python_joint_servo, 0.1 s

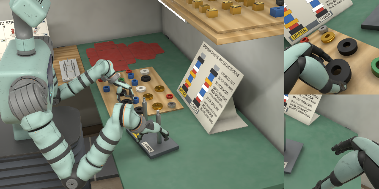R joints 21 13 11 129 77 -131 68, 440 -220 967, 0 34 -94, 100 0 0, 81, tips 13 -10 103, 18 89 104, 3 90 105. L joints 0 16 17 118 75 -99 28, 391 290 839, -4 -38 -93, -99 11 0, 30, tips 12 -10 104, 13 -69 105, 5 -37 60. Torso joints 272. Base. Camera 293 -1304 1765, 10 87 -49, 99 -15 -6
right.servo_j([0.359, 0.232, 0.191, 2.247, 1.350, -2.281, 1.193])
right.gripper.move(0.081)
right.move_thumb(0.013, -0.010, 0.103)
right.move_index(0.018, 0.089, 0.104)
right.move_middle(0.003, 0.090, 0.105)
left.servo_j([-0.005, 0.275, 0.304, 2.058, 1.317, -1.727, 0.486])
left.gripper.move(0.030)
left.move_thumb(0.012, -0.010, 0.104)
left.move_index(0.013, -0.069, 0.105)
left.move_middle(0.005, -0.037, 0.060)
torso.move(0.272)
base.move(0.000, 0.000, 0.000)

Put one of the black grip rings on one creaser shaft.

right.servo_j([0.358, 0.231, 0.191, 2.245, 1.348, -2.279, 1.190])
left.servo_j([0.045, 0.321, 0.279, 2.156, 1.351, -1.836, 0.683])
left.gripper.move(0.015)
left.move_thumb(0.013, -0.028, 0.102)
left.move_index(0.014, -0.052, 0.103)
left.move_middle(0.005, -0.037, 0.058)
